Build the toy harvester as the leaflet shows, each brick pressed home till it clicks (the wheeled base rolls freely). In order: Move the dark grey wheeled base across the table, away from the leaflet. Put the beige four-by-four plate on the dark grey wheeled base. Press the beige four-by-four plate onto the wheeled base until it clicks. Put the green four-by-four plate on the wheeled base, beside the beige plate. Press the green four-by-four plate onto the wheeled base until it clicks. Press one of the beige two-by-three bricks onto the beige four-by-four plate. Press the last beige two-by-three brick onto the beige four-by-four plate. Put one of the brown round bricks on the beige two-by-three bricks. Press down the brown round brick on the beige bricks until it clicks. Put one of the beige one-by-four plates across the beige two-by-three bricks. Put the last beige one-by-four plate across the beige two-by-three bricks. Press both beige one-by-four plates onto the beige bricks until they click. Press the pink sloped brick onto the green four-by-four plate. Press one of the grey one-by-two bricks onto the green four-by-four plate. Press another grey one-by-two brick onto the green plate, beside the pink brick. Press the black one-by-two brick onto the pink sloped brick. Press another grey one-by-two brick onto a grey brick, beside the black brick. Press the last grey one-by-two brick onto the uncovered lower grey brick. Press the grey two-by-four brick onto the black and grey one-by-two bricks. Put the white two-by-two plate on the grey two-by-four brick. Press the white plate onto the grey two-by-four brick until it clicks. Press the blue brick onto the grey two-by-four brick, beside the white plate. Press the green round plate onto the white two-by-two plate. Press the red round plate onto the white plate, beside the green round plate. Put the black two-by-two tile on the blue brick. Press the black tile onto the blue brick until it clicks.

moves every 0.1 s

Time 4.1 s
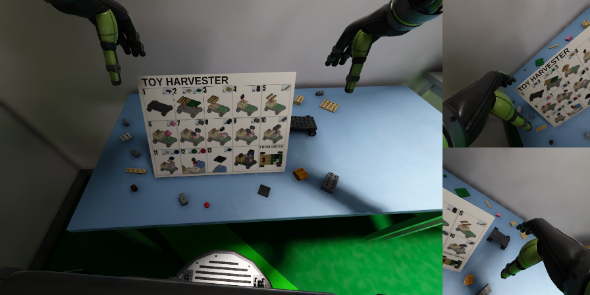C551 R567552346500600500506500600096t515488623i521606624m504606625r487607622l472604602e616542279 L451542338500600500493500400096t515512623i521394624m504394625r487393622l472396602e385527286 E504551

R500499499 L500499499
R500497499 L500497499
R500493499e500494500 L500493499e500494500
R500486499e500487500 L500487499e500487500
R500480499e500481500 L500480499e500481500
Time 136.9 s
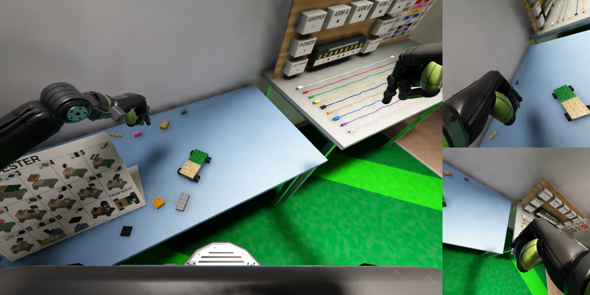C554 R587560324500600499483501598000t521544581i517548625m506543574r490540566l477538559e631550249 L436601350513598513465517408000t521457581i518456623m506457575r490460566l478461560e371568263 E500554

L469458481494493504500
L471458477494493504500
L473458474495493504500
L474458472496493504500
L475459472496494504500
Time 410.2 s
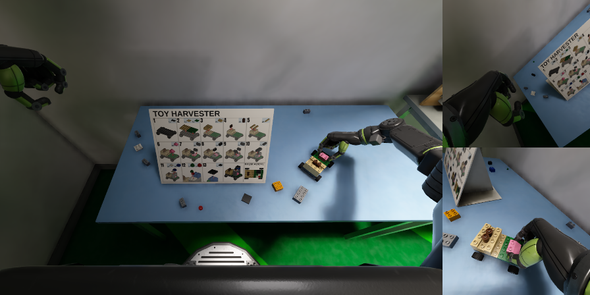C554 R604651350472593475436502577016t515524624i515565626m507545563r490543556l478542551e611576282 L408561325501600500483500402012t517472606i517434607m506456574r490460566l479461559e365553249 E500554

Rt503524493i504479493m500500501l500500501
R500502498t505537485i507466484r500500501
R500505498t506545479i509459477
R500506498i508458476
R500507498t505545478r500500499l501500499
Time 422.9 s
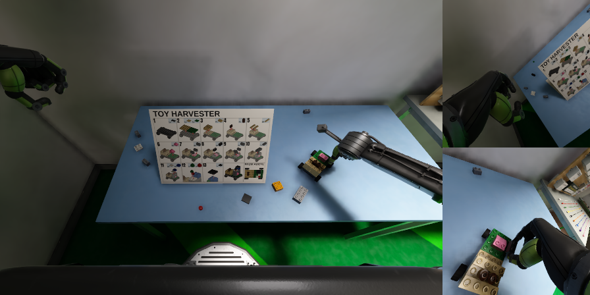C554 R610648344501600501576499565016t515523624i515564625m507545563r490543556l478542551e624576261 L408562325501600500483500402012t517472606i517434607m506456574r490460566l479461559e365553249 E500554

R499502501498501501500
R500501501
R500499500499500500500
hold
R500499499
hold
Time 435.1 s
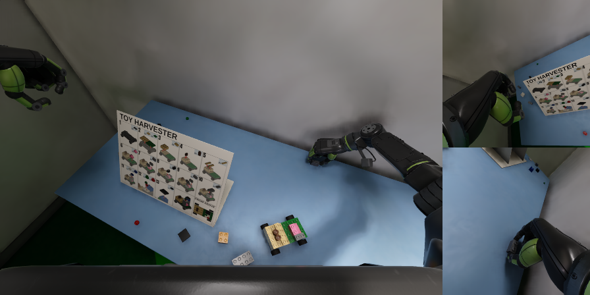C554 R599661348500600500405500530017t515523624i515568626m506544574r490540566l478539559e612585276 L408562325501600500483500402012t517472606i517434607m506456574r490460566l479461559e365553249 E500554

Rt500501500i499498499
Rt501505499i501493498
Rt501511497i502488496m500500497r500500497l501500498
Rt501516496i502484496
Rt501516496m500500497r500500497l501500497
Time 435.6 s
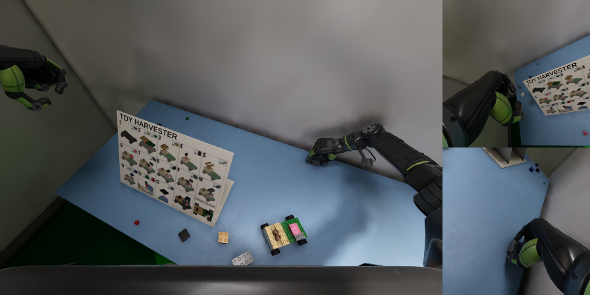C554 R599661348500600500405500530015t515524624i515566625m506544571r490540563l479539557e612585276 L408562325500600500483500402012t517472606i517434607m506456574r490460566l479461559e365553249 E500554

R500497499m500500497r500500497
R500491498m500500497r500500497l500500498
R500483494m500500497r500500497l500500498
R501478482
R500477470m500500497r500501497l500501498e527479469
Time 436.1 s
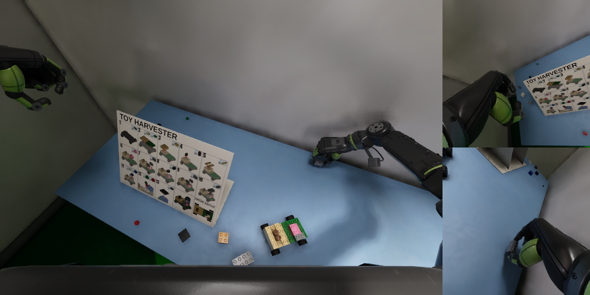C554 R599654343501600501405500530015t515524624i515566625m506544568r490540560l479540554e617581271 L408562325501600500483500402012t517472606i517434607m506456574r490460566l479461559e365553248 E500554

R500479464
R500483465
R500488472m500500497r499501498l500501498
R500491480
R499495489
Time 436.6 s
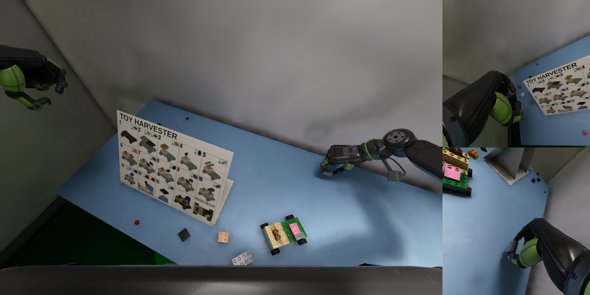C554 R599647330500600501405500530015t515524624i515566625m506544564r490541557l478541552e627571256 L408561326501600500483500402012t517472606i517434607m506456574r490460566l479461559e365553249 E500554

Rm500501499r500502499
hold
R500499499
hold
B499504494
B496511485
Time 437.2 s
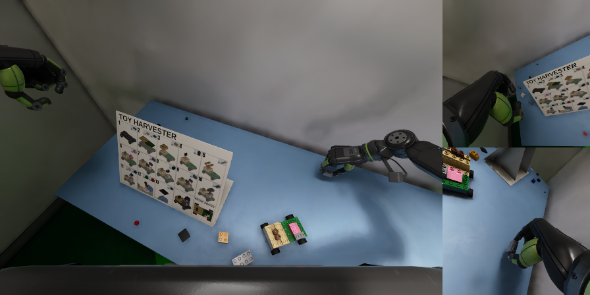C554 R598647328500600500405500530016t515524624i515566625m506545563r490543556l478541551e626570256 L408561325500600500483500402012t517472606i517434607m506456574r490460566l479461559e365553248 E500554

B494520474
B492528464
B490535454
B488542445
B487548437
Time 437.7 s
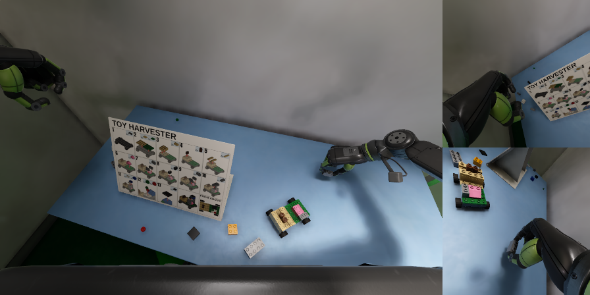C554 R598647328500600500405500530016t515524624i515566625m506545563r490543556l478541551e628570259 L408561325500600500483500401012t517472606i517434607m506456574r490460566l479461559e366553246 E500554

B486552431
B485556426
B485559423
B485560421
B485560421
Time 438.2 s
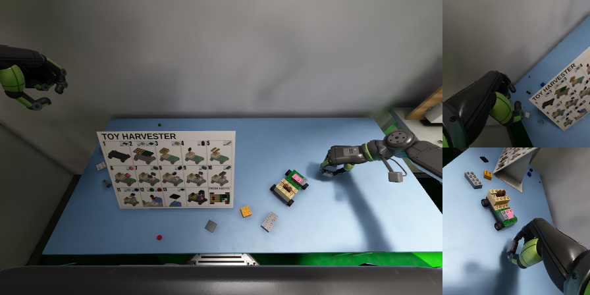C554 R599647329500600501405500530016t515524624i515566625m506545563r490543556l478541551e629571261 L408561326500600500483500402012t517472606i517434607m506456574r490460566l479461559e368553247 E500554

B485560421
B485558424
B486554428
B487550434
Rt500515496i503485495 B488545441
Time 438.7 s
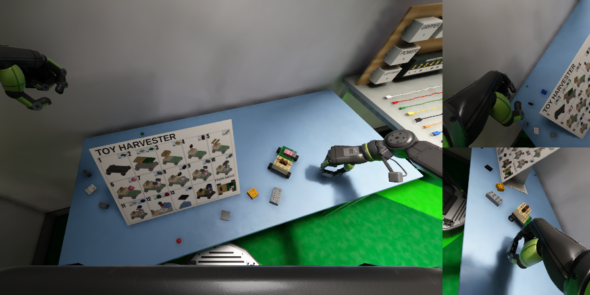C554 R599647329500600501405500530016t515524624i515566625m506545563r490543556l478541551e629571260 L408561326501600500483500402012t517472606i517434607m506456574r490460566l479461559e368553248 E500554

B489538450
B491531458
B493524468
B495516479
B497507490
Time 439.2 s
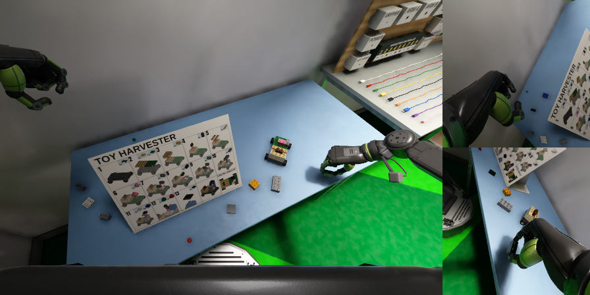C554 R599647329500600501405500530016t514524624i516565625m506545563r490543556l478541551e628571256 L409562326501600500483500402012t517472606i517434607m506456574r490460566l479461559e367553249 E500554

hold
hold
hold
hold
Rt503516497
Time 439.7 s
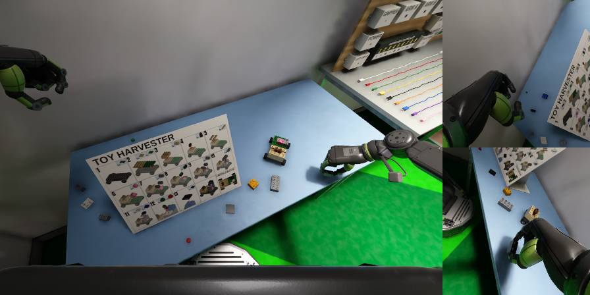C554 R599647328500600500405500530016t514524624i516565625m506545563r490543556l478541551e627571255 L408561325500600500483500402012t517472606i517434607m506456574r490460566l479461559e365553249 E500554

hold
hold
hold
R493498507500505500500
R485496515500511500500
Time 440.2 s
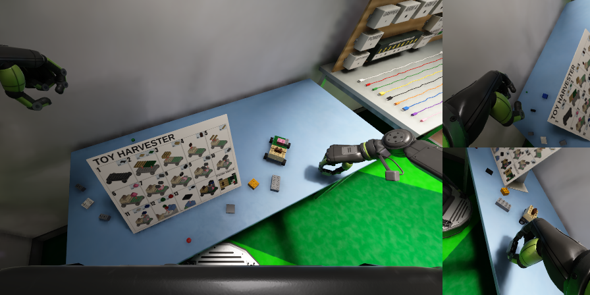C554 R596647331500600500406500535016t515524624i516565625m506545563r490543556l478541551e627571256 L408561325500600500483500402012t517472606i517434607m506456574r490460566l479461559e365553249 E500554

R477494523500519500500
R473493528500526499500
R472493529501530499500
R474493527501531500500
R477493524501530500500
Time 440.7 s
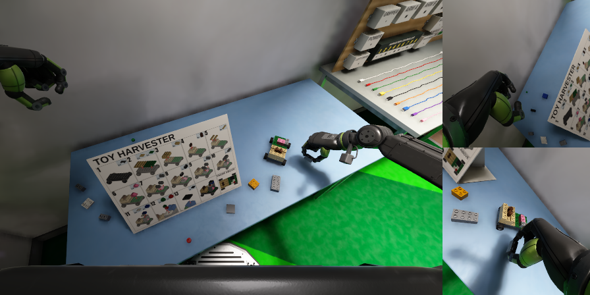C554 R583644345501600500435501576016t515524624i516565625m506545563r490543556l478541551e625572261 L408561325501600500483500402012t517472606i517434607m506456574r490460566l479461559e365553249 E500554

R479494522501529500500
R479494521500530500500e490513514
R478494523500531500500e485520517
R477494524501533500500e480522523
R476494526501534500500
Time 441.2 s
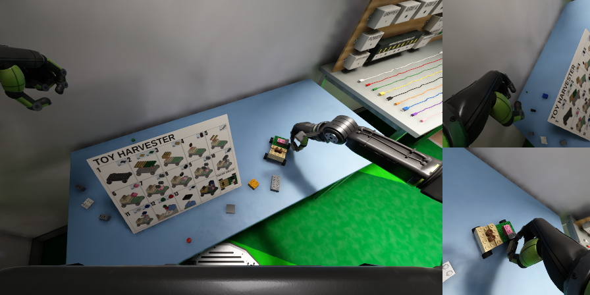C554 R571641358500600500486500599016t515524624i516565625m506545563r490543556l478541551e619579269 L408562325500600500483500402012t517472606i517434607m506456574r490460566l479461559e365553249 E500554

R475495527501533499500t502516496i501486496
R474497529500533499500
R473503528500530499500
R476511525500525499500
R484516517500517499500
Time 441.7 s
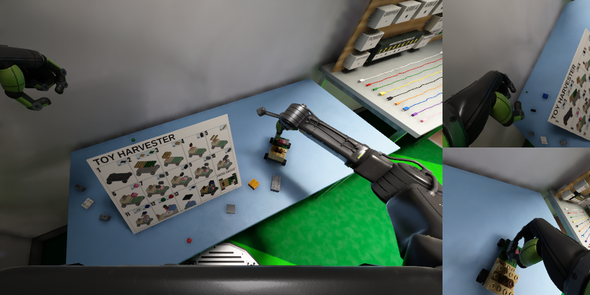C554 R557643373500600500537500593016t515524624i515566625m506545563r490543556l478541551e598590287 L408562325501600500483500402012t517472606i517434607m506456574r490460566l479461559e366553249 E500554

R494517506
R500513499500502500500
hold
R501500499
hold
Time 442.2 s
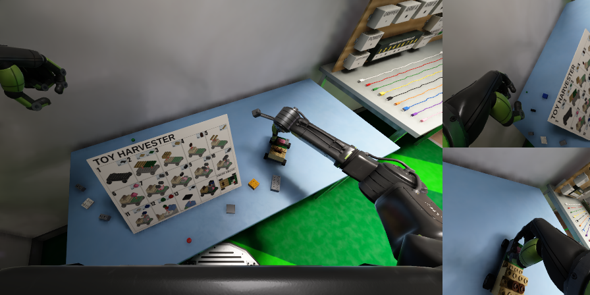C554 R556647374500600500541500591016t515524624i515566625m506545563r490543556l478541551e593593289 L408561325501600500483500402012t517472606i517434607m506456574r490460566l479461559e365553249 E500554

hold
hold
hold
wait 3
R502500499
hold
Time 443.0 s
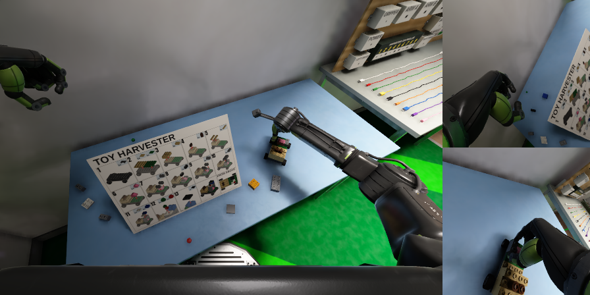C554 R557648374500600500540500591016t515524624i515566625m506545563r490543556l478541551e593593288 L408562325501600500483500402012t517472606i517434607m506456574r490460566l479461559e366553249 E500554

R502499499
hold
hold
R504501499499499501500
R507503499
R506503498499499501500
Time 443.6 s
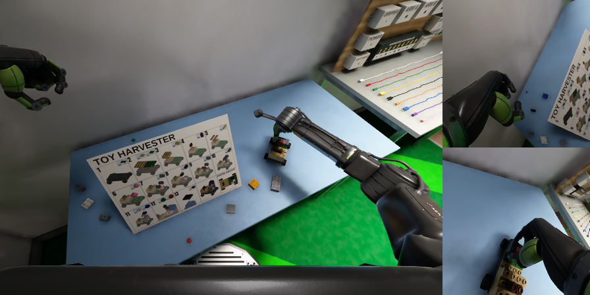C554 R558648374499600499540501592016t515524624i515566625m506545563r490543556l478541551e594593288 L408562325501600500483500402012t517472606i517434607m506456574r490460566l479461559e366553249 E500554

hold
hold
hold
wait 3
R501499499t500516496
R502500499500501501500
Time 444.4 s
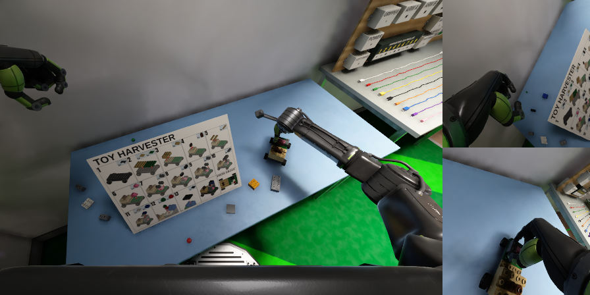C554 R559649373499600499539502592016t515524624i515566625m506545563r490543556l478541551e594593288 L408562325501600500483500402012t517472606i517434607m506456574r490460566l479461559e366553249 E500554

R503501498
hold
R501500499
hold
R501502499
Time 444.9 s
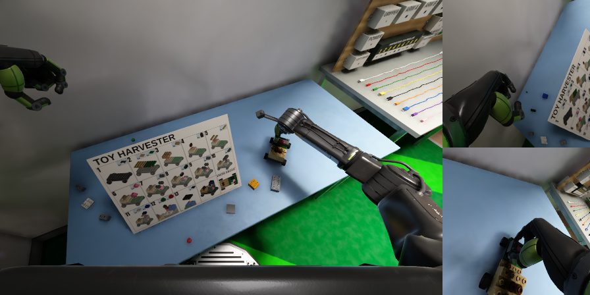C554 R559650373498600499540502592015t514525624i515566625m506545563r490543556l478541551e595593287 L408562325501600500483500402012t517472606i517434607m506456574r490460566l479461559e366553249 E500554

R501504499
R501505499
R501505499
R500507498
R500508498
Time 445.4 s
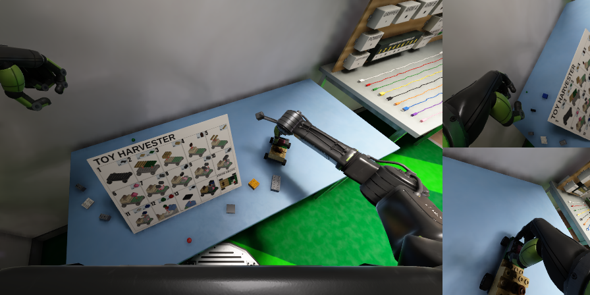C554 R559651374498600499540501592015t514525624i515566625m506545563r490543556l478541551e594594287 L408562325501600500483500402012t517472606i517434607m506456574r490460566l479461559e366553249 E500554

R501508499e499500501
R501499499
hold
hold
hold
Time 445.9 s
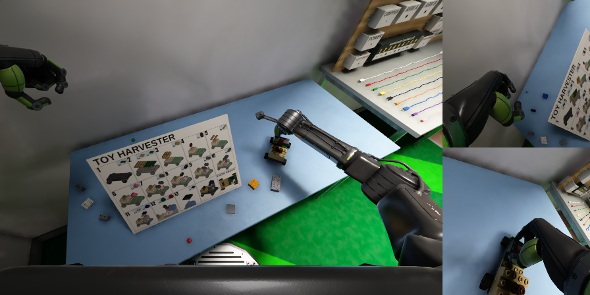C554 R559651373498600499540502592015t514525624i515566625m506545563r490543556l478541551e594593287 L408562325501600500483500402012t517472606i517434607m506456574r490460566l479461559e366553249 E500554

hold
R500500498
hold
hold
hold
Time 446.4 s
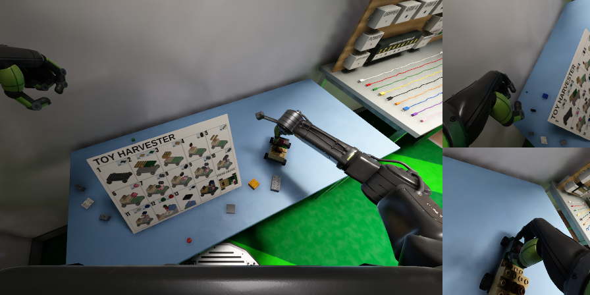C554 R559651373498600499540502592015t514525624i515566625m506545563r490543556l478541551e594593288 L408561325501600500483500402012t517472606i517434607m506456574r490460566l479461559e366553249 E500554

Lt500501501i500499502
Lt500507509i498492511
Rt502516496 Lt501521517i497477517
Lt501532516i498468514
Lt498532508i500474506
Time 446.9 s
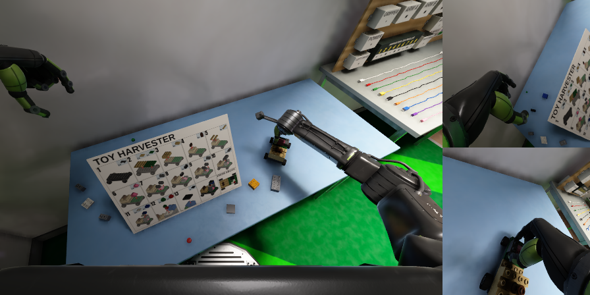C554 R559651373498600499540502592015t514525624i515566625m506545563r490543556l478541551e594593288 L408561325501600500483500402052t518497624i514404626m506456574r490460566l479461559e366553249 E500554

Lt498520501i501485499
Lt497510498i501494498
hold
hold
hold
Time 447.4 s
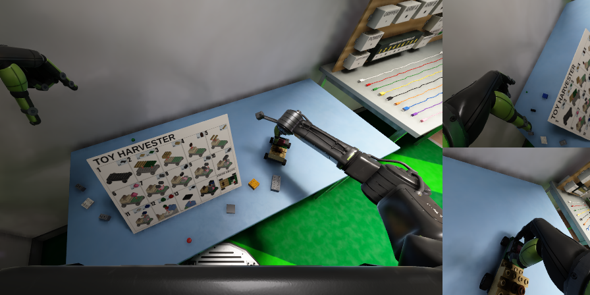C554 R559651373498600499540502592015t514525624i515566625m506545563r490543556l478541551e594593288 L408561325501600500483500402070t515513623i515399625m506456574r490460566l479461559e366553249 E500554

R501499499t501508498i501493498 L498508501500501500500t500488501i500511500
R501498499t499500500i500499500 L495520503500503500500
Rt500498500i500502500 L491533505500505500500t500486501
R501496499t500496500i500504500 L488541507501507500500t500488500i500509499
R501487498t500493500i500509500m500500502r500499502l500499502 L486546508501508500500t500487500i500512500
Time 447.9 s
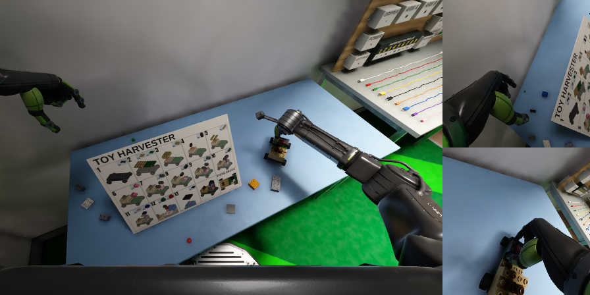C554 R559650373498600498540502592020t514521624i515569625m506545563r490543556l478541551e595593287 L404577329500600500474500403045t515495624i515414625m506456574r490460566l479461559e365549241 E500554

R502477496t501493500i500509500m500499507r500500504l500499504 L486548508501509500500t500487500i500513500
R506467490500498500500t501497500i500506500m500498508r500499504l500499503 L486548509500511500500t500488500i500511500
R510459484500495500500i500501500m500499507r500498506l501499505 L486548509500512500500t500491500i500505500
R514455480500494500500m500500505r500498505 L487548509501512500500t500498500i500503500
R515455477500493500500r500500503l501499504 L487548508501512501500t500498500
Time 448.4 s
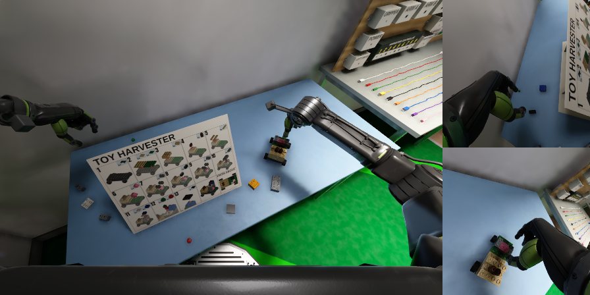C554 R564631366499600499534501594027t515517624i515576625m506543572r490541564l479539558e604587284 L396604334501600500454500411026t515482624i516426625m506456574r490460566l479461559e364551240 E500554

R516455475500491500500m500500502r500500502l500500502 L486548508501512501500t500500499i500502500
R516455474500490500500r500500502 L486548509501512500500t500493499i500508499m500500498r500500499l500500499
R516455474500490501500m500500501l500500501 L486548509501511500500t500497500i500503500m500500499r499500500l500499500
R515455474500490501500 L486548509500511501500t501491499i501509498m500500498r500500498l500499499
R515456474500489500500 L487548509500510501500t500502501i499496501m500500501r500500501l500500501
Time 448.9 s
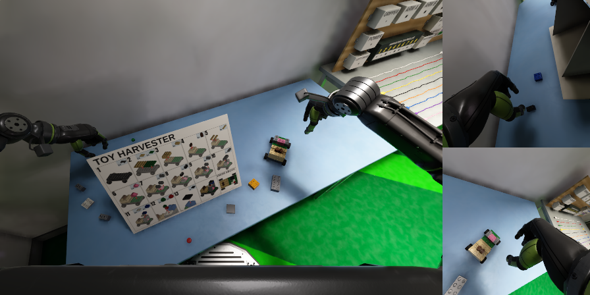C554 R571607352499600500516500599027t515517624i515576625m506543574r490541566l479539560e619575273 L388631340501600499436500423015t516475624i516433624m506456573r490460565l479460559e367565249 E500554

R516456475499489500500 L487547509501509501500e512530521
R516455475499489500500 L488543507501507501500i499494501
R516455474500489500500 L491536506501505501500
R516455474500490500500 L495528503500503501500
R516455474500490500500 L497518502
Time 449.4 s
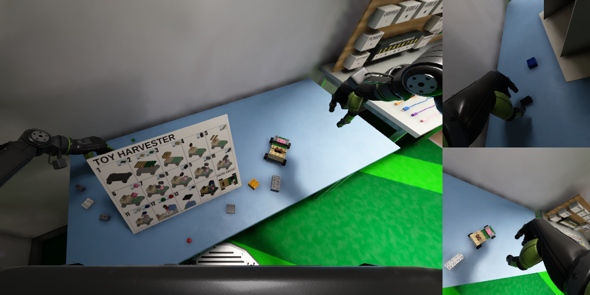C554 R580584339500600500497500600027t515517624i515576625m506543574r490541566l479539560e628562260 L383651343501600500429500429023t515479625i515427625m506456574r490460566l479461560e373579258 E500554

R516455474500491500500 L498508500
R515457475500492501500
R514460477500493501500 L500499499
R512465480500494500500
R509474485 L501499500
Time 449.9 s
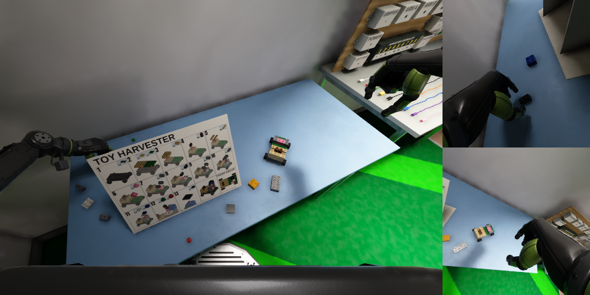C554 R587564327500600501484499599027t515517624i515576625m506543574r490541566l479539560e631553250 L382653344500600500429500429023t515479625i515427625m506456574r490460566l479461560e374581259 E500554

R506483490499498500500
R504491494
hold
hold
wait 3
R499500499
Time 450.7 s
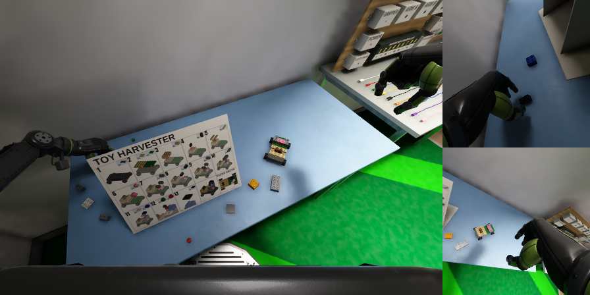C554 R588560325500600500483500598027t515517624i515576625m506543574r490541566l479539560e631552249 L382653344500600500429500429023t515479625i515427625m506456574r490460566l479461560e374581259 E500554

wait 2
R500499499
hold
L500500499t500493500i500505500
L502504500
L504508500i500505500
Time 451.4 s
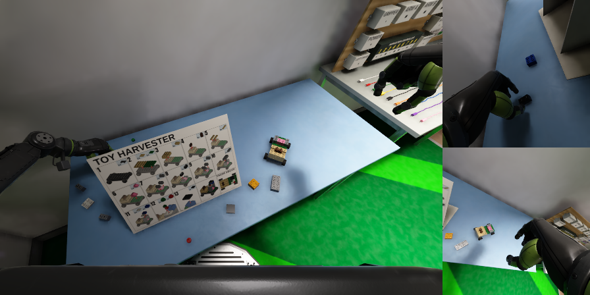C554 R588561325500600500483500598027t515517624i515576625m506543574r490541566l479539560e631552250 L383654344500600500429500429015t515474625i515431625m506456574r490460566l479461560e374581259 E500554

L503511499t500495500i500505500
L501512499t500495500i500505500
L501511499t500495500i500505500
L501509499t500495500i500505500
L500505499t500495500i500505500
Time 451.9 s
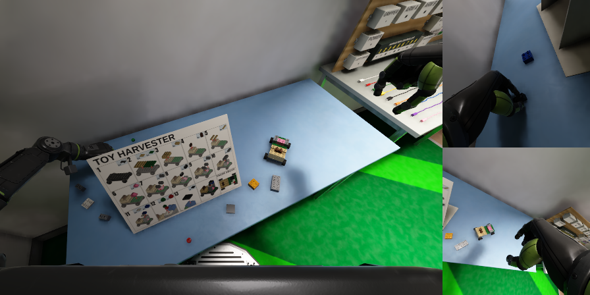C554 R588561325500600500483500598027t515517624i515576625m506543574r490541566l479539560e631552250 L384660344500600500429500429005t515467625i515438626m506456574r490460566l479461560e377585261 E500554

Lt500495500i501506500
Lt500497499i501504499
Lt500491497i501509497m500500498r500500498l500500498
Lt501485494i502514494m500500497r500500497l501500497
Lt501483494i502515494
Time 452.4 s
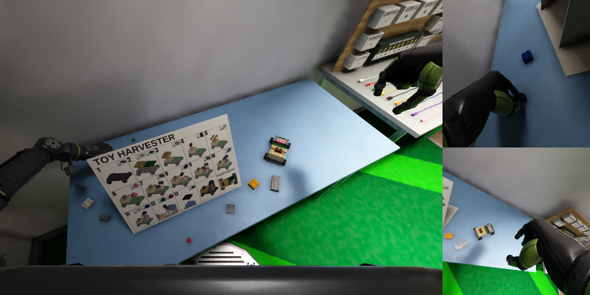C554 R588561325500600500483500598027t515517624i515576625m506543574r490541566l479539560e631552250 L384661344500600500429500429003t515465624i516440625m506456572r490460564l479461558e377585261 E500554

Lt502483494i503516494m500500497r500500497l501499497
Lm500500497r500500497
Lm500500497l501500498
Lm500500497r500500497l500500498
L500498500
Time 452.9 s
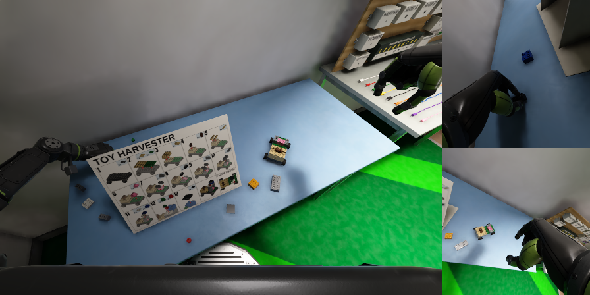C554 R588561325500600500483500598027t515517624i515576625m506543574r490541566l479539560e631552250 L384661344500600500429500429002t515465624i516440625m506456568r490460560l479460554e377585261 E500554

Lm500500497r500499497l500500498
hold
Lm500500497r500499498l500499498
hold
hold
L499489500m500499498r499499499l500499499
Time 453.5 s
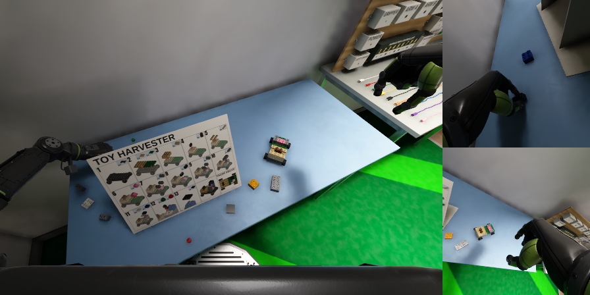C554 R588561325500600500483500598027t515517624i515576625m506543574r490541566l479539560e631552250 L384660344500600500429500429002t515465624i516440625m507456564r490459557l478459552e377585261 E500554

L498477503
L496464509
L494456515t503484495r500499499
L491451519e498482513
L490451520
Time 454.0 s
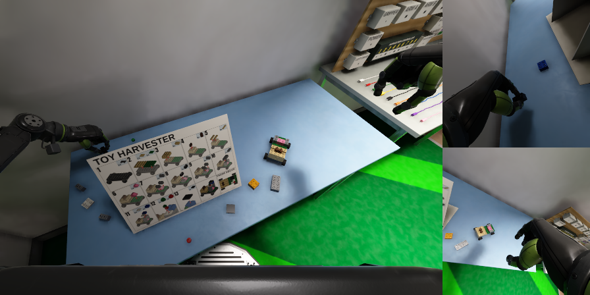C554 R588561325500600500483500598027t515517624i515576625m506543574r490541566l479539560e631552250 L380639351500600500429500429003t516465624i516440625m507455562r490458556l478458551e375578264 E500554

L493450516
L496449511
L498447503
L502446496
L505447489
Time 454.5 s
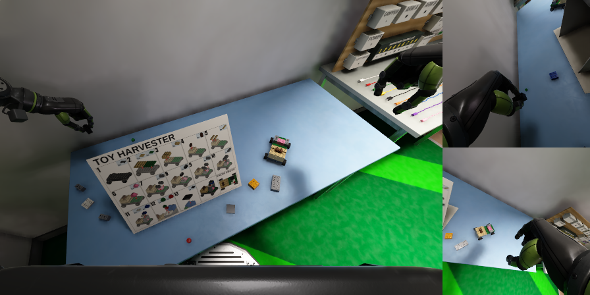C554 R588560325500600500483500598027t515517624i515576625m506543574r490541566l479539560e631552249 L379611354500600500429500429003t516465624i516440625m507455562r490457556l478458551e373568266 E500554

L508449484
L509453481e490480483
L509458480
L508467483
L506476488500500499500
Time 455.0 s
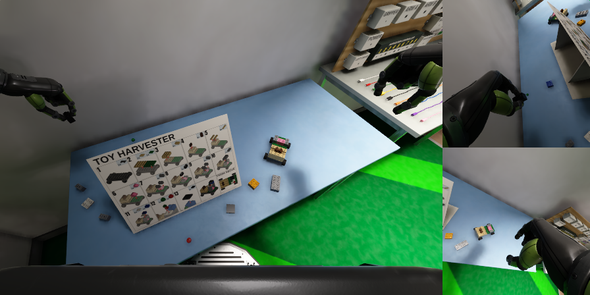C554 R588560325500600500483500598027t515517624i515576625m506543574r490541566l479539560e631552250 L383590345499600500429500429003t516465624i516440625m507455562r490457556l478458551e368559258 E500554

L503486494
hold
hold
hold
hold
hold
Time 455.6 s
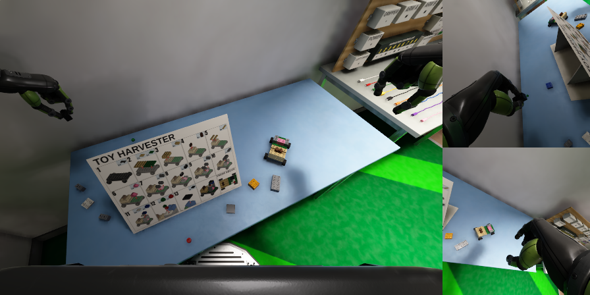C554 R588560325500600500483500598027t515517624i515576625m506543574r490541566l479539560e631552250 L384588344500600500429500429003t516465624i516440625m507455562r490457556l478458551e368558257 E500554

L500499498
hold
hold
L501499499
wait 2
B500497500
B499487500
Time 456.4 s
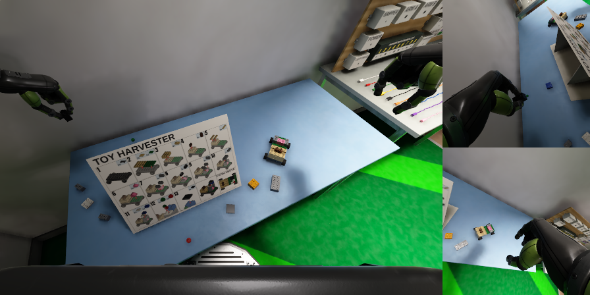C554 R588560325500600500483500598027t515517624i515576625m506543574r490541566l479539560e632552250 L384588344500600500429500429003t516465624i516440625m507455562r490457556l478458551e368558257 E500554

B499474499
B498461499
B498451499
B498446499
B498445498
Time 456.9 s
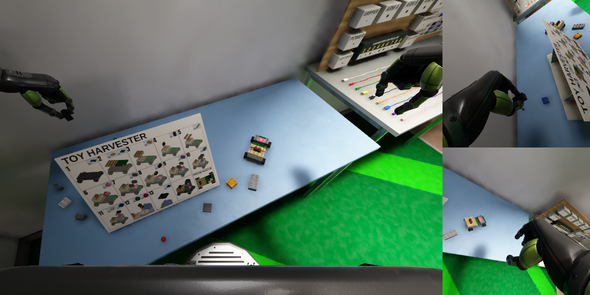C554 R588561325500600500483500599027t515517624i515576625m506543574r490541566l479539560e628552249 L384587344500600500429500429003t516465624i516440625m507455562r490457556l478458551e364558257 E500554

B497447498
B498454499
L497500498 B498465500
B499477500
hold
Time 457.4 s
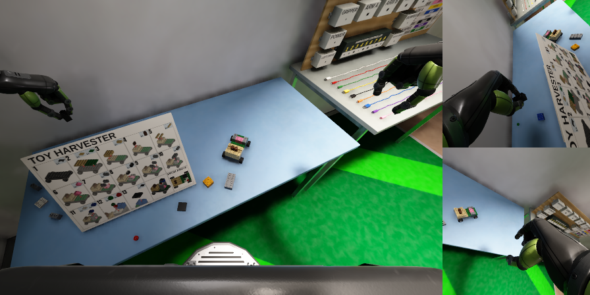C554 R587561325499600500483500598027t515517624i515576625m506543574r490541566l479539560e628552250 L383587344500600500429500429003t516465624i516440625m507455562r490457556l478458551e365558257 E500554

hold
hold
hold
hold
hold
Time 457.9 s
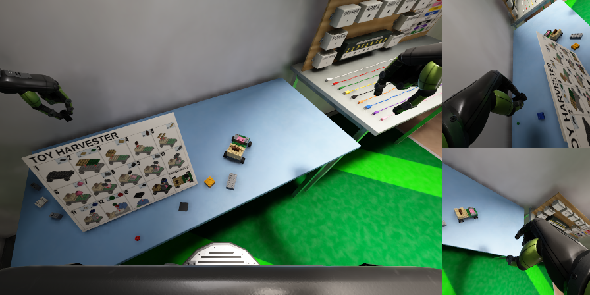C554 R588560325500600500483500598027t515517624i515576625m506543574r490541566l479539560e632552250 L384588344500600500429500429003t516465624i516440625m507455562r490457556l478458551e368558257 E500554

hold
hold
hold
hold
L509500503
